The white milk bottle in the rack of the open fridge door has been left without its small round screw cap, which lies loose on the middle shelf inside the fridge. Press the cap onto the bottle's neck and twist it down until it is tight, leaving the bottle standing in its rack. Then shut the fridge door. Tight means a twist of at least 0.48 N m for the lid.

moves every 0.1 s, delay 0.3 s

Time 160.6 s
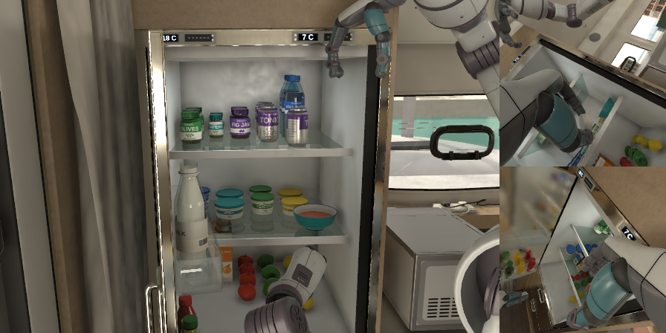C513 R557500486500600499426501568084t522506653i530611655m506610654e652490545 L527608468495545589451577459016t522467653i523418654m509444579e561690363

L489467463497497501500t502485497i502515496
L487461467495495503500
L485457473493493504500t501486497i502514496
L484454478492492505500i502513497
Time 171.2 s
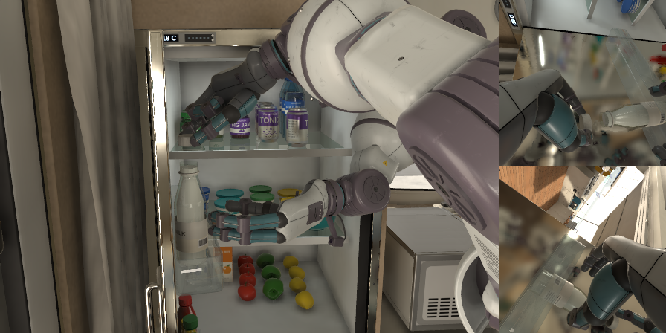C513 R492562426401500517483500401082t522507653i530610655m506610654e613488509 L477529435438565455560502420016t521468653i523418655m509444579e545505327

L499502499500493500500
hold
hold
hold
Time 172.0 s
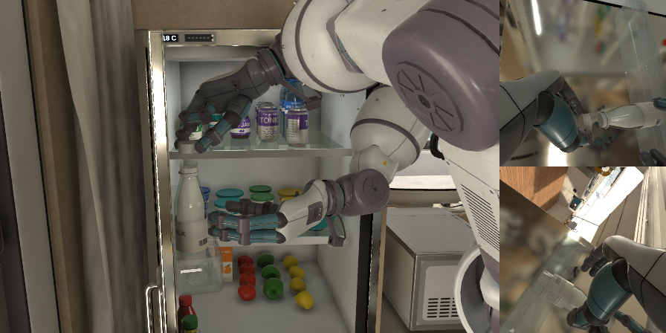C513 R492562426401500517483500401082t522507653i530610655m506610654e613488509 L477530435450564442577503436016t521468653i523418655m509444579e545497337

Re509486474
Re511484470
R502500499e508488471
R501498500e507491480 Lt502489497i501510497
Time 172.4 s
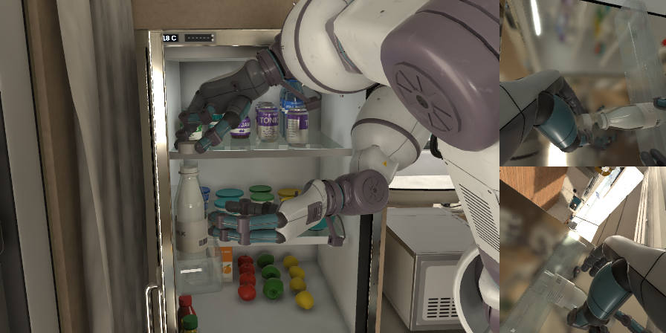C513 R491562426401500516484500401082t522507653i530610655m506610654e616484503 L477530435450564442577503436016t522468653i523418655m509444579e546497337

Lt502490498i501509498
Lt501491498
Lt501490498i502510498
Li502511497
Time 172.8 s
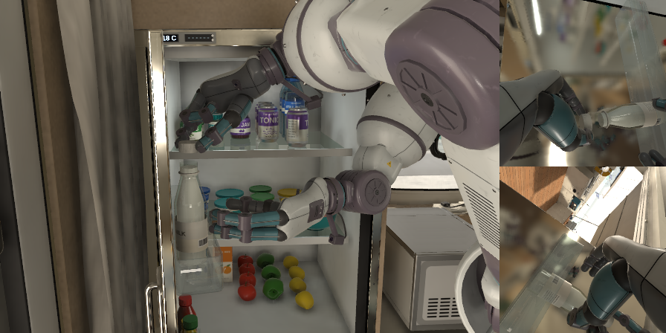C513 R492562426401500517483500401082t522507653i530610655m506610654e618481495 L477530435450564442577503436016t522467653i523418655m509444579e545497338

Li501511497
R499500499i500501500
R494501501t500504500i500499500m500498500e494506508 Lt500489497
R488502503t500501500i500500499m500499500e488511517 Lt501488497i502512497
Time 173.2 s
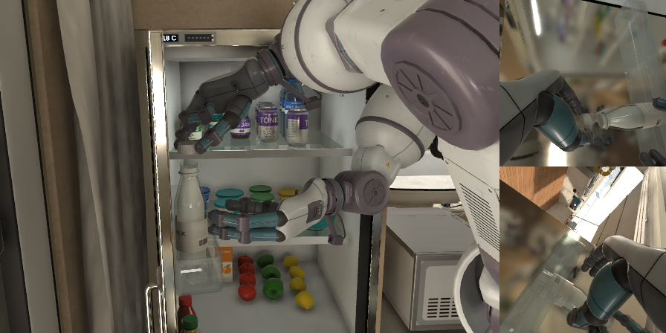C513 R492562426401500517483500401082t522507653i530610655m506610654e618481495 L477530435450564442577503436016t522468653i523418654m509444579e545497337

R482502505i500501500e483517525 Lt501487497
R481501505t500505500i500497500m500498500e484517523 Lt501486497i502513497
R485503503t499500500i500498500m500499500e486515519 Li502514497
R492500501t500502500i500497500e492510513
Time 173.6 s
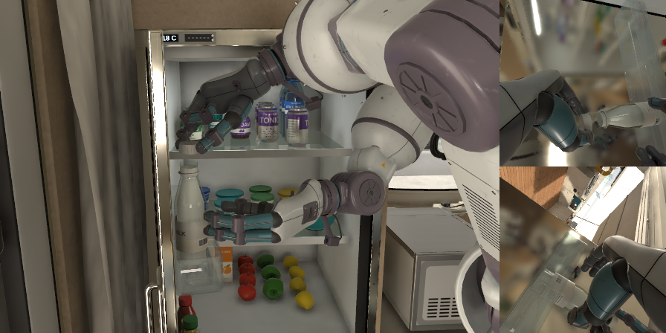C513 R487562427401500517483500401080t522509653i530609654m506609654e614485501 L477530435449564442577503436016t522468653i523418654m509444579e546497337

Rt500498500e497504507
Lt501487497i502512497
Lt501488497i502511497
Lt500490497i501510497
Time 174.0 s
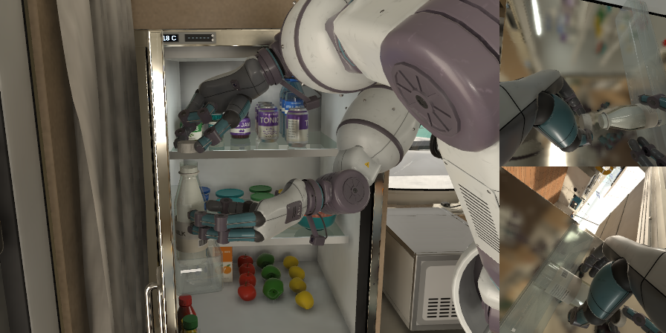C513 R483563428401500517483500401077t521510654i529607655m506607654e610489507 L477530435450564442577503436016t522467653i523418655m509444579e545497337

Lt501490498
hold
R499500500 Lt501485497i502514497
Lt501483496i502516496
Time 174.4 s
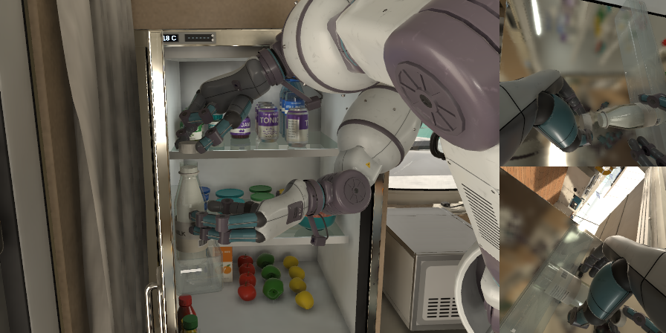C513 R483563428401500517483500401077t522509654i529607655m506607654e610489507 L477530435450564442577503436016t522468653i523418654m509444579e545497337

R500501500
Lt501485496i502515496
Lt502486497i502514497
Lt502487497i502513497
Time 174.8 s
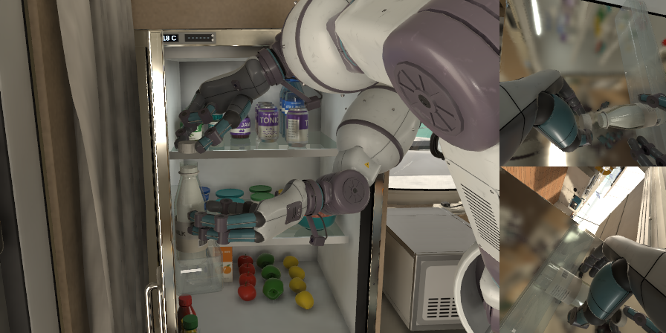C513 R483563428401500517483500401078t522509654i529607655m506607654e610490507 L477530435450564442577503436015t521467653i523418655m509444579e545497337

R500499500e504493488 Lt502488497i502512497
Re508487476 Lt501489498
R501497499e509485470 Lt501490498i502511497
R501499498e509486469 Li501510497
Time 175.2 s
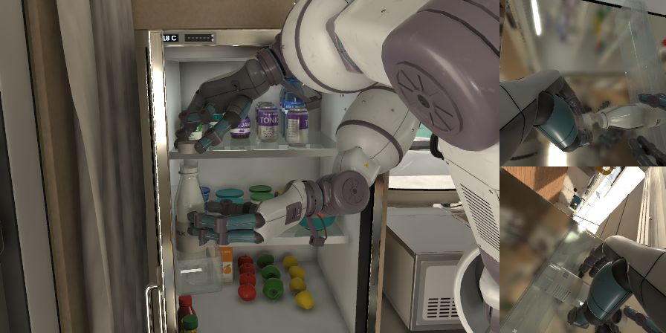C513 R483563428401500517483500401078t522509654i529607655m506607654e610489505 L477530436450564442577503436016t522467653i523418655m509444579e545497337

Re508489475
hold
Lt501487497i502512497
R499499502 Lt501485496i502514496
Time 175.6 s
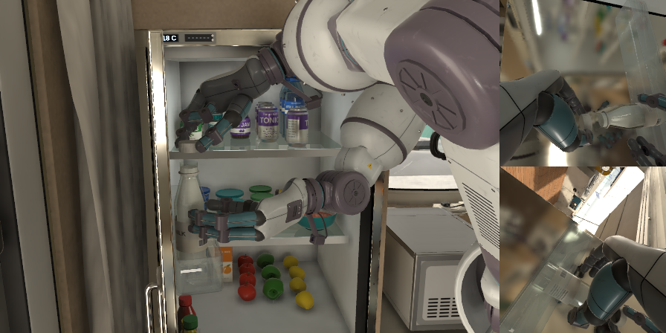C513 R483563427401500517483500401078t522509654i529607655m506607654e613483494 L477530435450564442577503436016t522468653i523418654m509444579e545497338

Li502515496
Lt501484496
Li502516496
R497500500t500503500i500498500m500499500 Lt501483496
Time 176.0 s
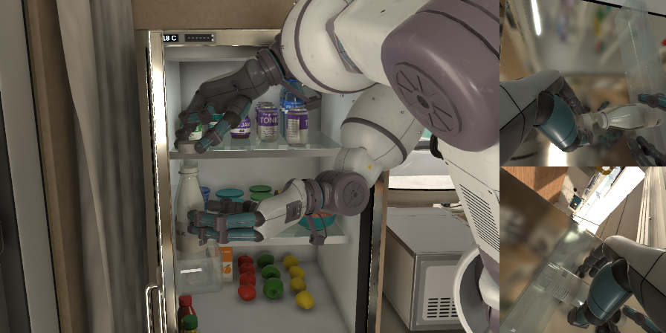C513 R483563428401500517483500401078t522509654i529607655m506607654e614483493 L477530435450564442577503436016t522467653i523418654m509444579e545497337

R493501501t500501500i500499500m500498500e493507511
R488501503m500499500e488513521
R486501504t500508500i500495500m500497500e486516525
R487500503t500501500i500499500m500498500e488514521 Lt502485496i502515496
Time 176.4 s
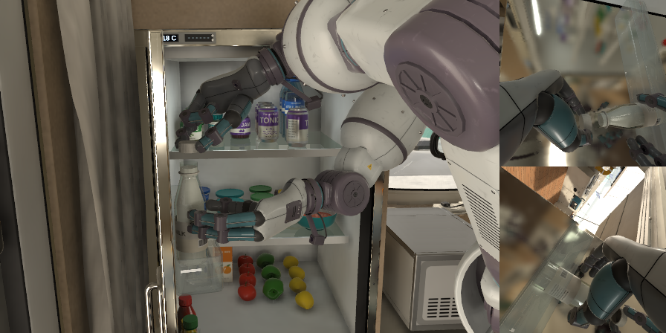C513 R482563428401500517483500401075t522511654i529606655m506607654e612484495 L477530435450564442577503436015t521467653i523418654m509444579e545497337

R492500501i500499500m500499500e491511516
R497499500t500509499i500493499m500495499
Rt500501500i500498500m500498500
Rt500505500i500496500m500497500
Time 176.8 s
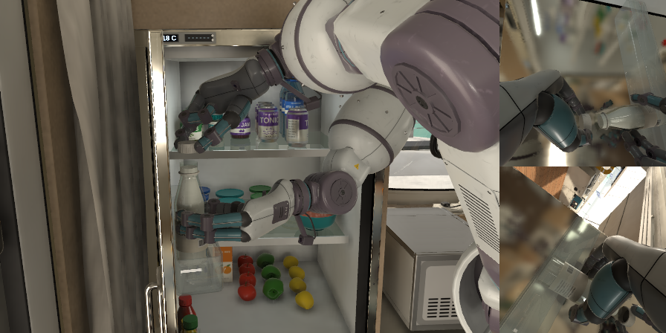C513 R477563429401500517483500401070t522513654i529604655m506605655e608490503 L477530436450564442577503436015t521467653i523418655m509444579e545497337

Rt500499500
Rt500503500i500495500m500495500
Rt500504500i500495500
Ri500495500m500495500
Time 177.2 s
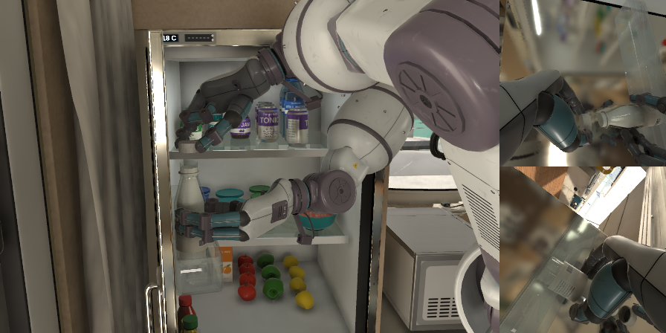C513 R477563429401500517483500401062t522518653i529599655m506601654e607490504 L477530435450564442577503436015t521467653i523418655m509444579e545497337

Rt500504500i500495500m500495500
Rt500504500i501500500m500495500
R500500500t500499500m500495500
Rt499500500i500499500m499500500
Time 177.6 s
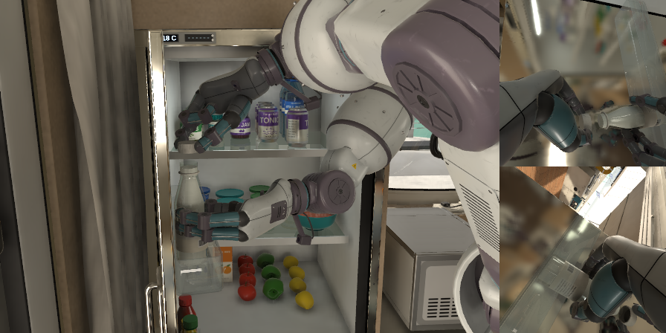C513 R477563429401500517483500401054t522521653i529595655m506596654e607490504 L477530435450564442577503436015t521467653i523418655m509444579e545497337

Rt500512498i500491499m500497499
Rt501525495i499483497m500493498
Rt503533492i500478495m500489497
R500501500t503532492m500489497e498503505
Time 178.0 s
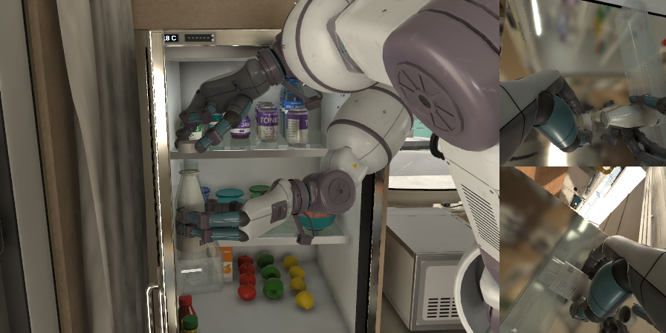C513 R477563429401500517483500401052t521521653i530594655m506594654e607490504 L477530435450564442577503436015t521467653i523418655m509444579e545497337

R500502500i500478495m500489497e497505508
Rt503532492e497504506
Rm501488497
R500502499
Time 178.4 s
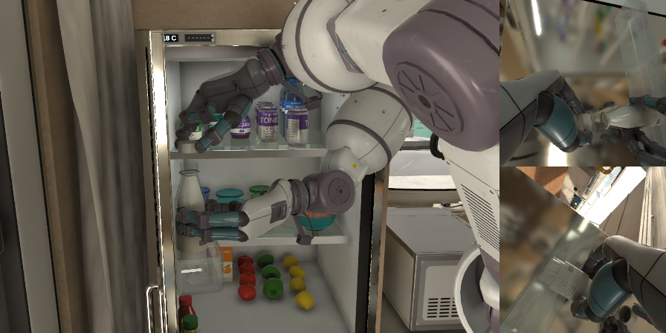C513 R477563429401500517483500401049t521524653i530593654m505593654e607491506 L477530435450564442577503436015t521467653i523418655m509444579e545497337

hold
hold
hold
hold
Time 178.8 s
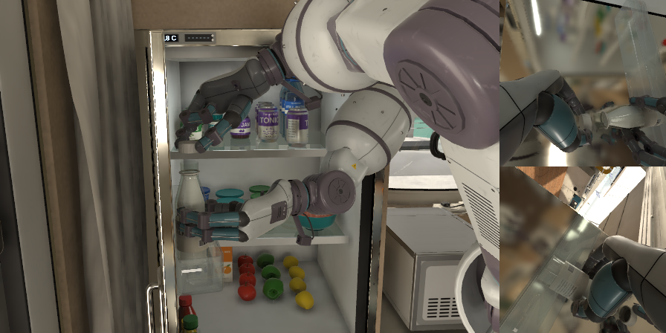C513 R477563429401500517483500401049t521524653i530592654m506593654e606492507 L477530435450564442577503436015t521467653i523418655m509444579e545497337

hold
hold
hold
hold
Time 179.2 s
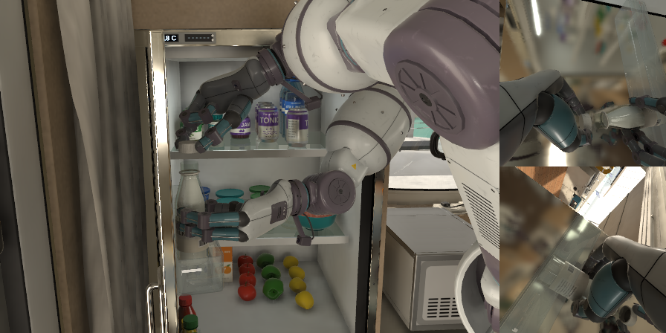C513 R477563429401500517483499401049t521524653i530592654m506593654e606492507 L477530435450564442577503436015t521467653i523418655m509444579e545497337

hold
R500501499e504493487
Re507487474
R500500499e509484467
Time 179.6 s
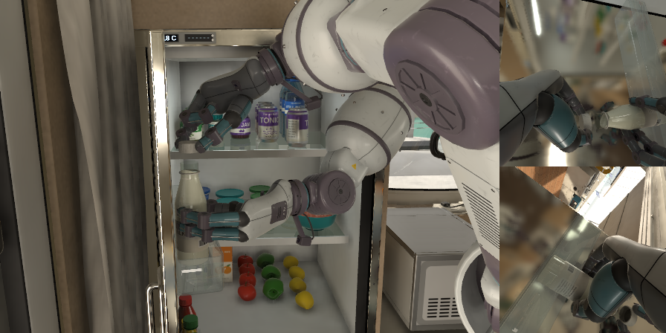C513 R477563429401500517483499401049t521524653i530592654m506593654e606492507 L477530435450564442577503436015t521467653i523418655m509444579e545497337

Re509485467
Re506491477
R500500500
hold
